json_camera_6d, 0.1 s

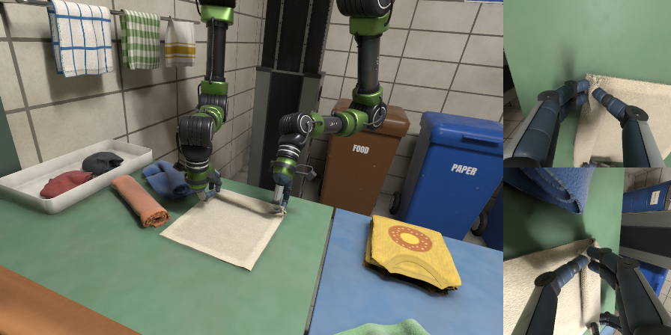R -118 70 862, 17 44 88, 33 -87 37, 0, tips 0 -7 146, 12 8 147, -12 8 147. L 80 111 826, -9 91 41, -36 35 -87, 4, tips 0 16 146, 12 -5 147, -12 -5 147. Base. Camera 1273, 8 -90 -43
{"right": {"position": [-0.118, 0.070, 0.862], "rotation": [-0.929, -0.225, 0.295, 0.328, -0.870, 0.368], "gripper": 0.000, "thumb": [0.000, -0.007, 0.146], "index": [0.012, 0.008, 0.147], "middle": [-0.012, 0.008, 0.147]}, "left": {"position": [0.080, 0.111, 0.826], "rotation": [0.930, 0.223, -0.294, -0.358, 0.352, -0.865], "gripper": 0.004, "thumb": [0.000, 0.016, 0.146], "index": [0.012, -0.005, 0.147], "middle": [-0.012, -0.005, 0.147]}, "base": [0.000, 0.000, 0.000]}

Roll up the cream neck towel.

{"right": {"position": [-0.119, 0.072, 0.860], "rotation": [-0.928, -0.227, 0.294, 0.345, -0.820, 0.457], "gripper": 0.004, "thumb": [0.000, -0.014, 0.145], "index": [0.012, 0.014, 0.146], "middle": [-0.012, 0.014, 0.146]}, "left": {"position": [0.080, 0.112, 0.826], "rotation": [0.930, 0.223, -0.293, -0.357, 0.351, -0.865], "gripper": 0.000, "thumb": [0.000, 0.003, 0.141], "index": [0.012, 0.006, 0.142], "middle": [-0.012, 0.004, 0.143]}, "base": [0.000, 0.000, 0.000]}
